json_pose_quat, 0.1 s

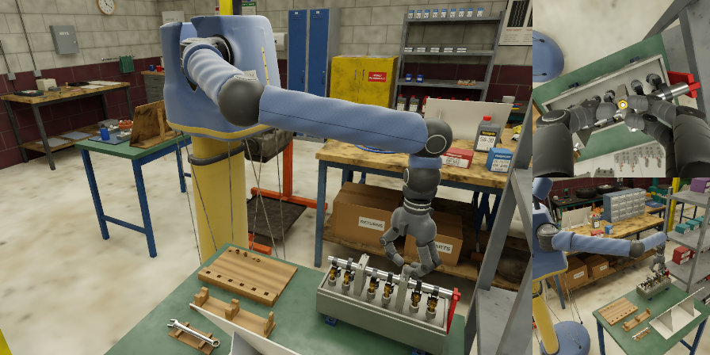R 930 -315 175, -1 1 -100, 97 -24 -1, 13, tips 0 -19 159, 15 17 160, -15 16 160. Camera 1124 -1098 763, -59 70 -41, 77 64 -2
{"arm": {"position": [0.930, -0.315, 0.175], "rotation": [0.005, -0.788, -0.616, 0.001], "gripper": 0.013, "thumb": [0.000, -0.019, 0.159], "index": [0.015, 0.017, 0.160], "middle": [-0.015, 0.016, 0.160]}}

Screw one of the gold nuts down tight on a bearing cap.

{"arm": {"position": [0.933, -0.316, 0.175], "rotation": [0.005, -0.642, -0.766, 0.002], "index": [0.015, 0.018, 0.160]}}
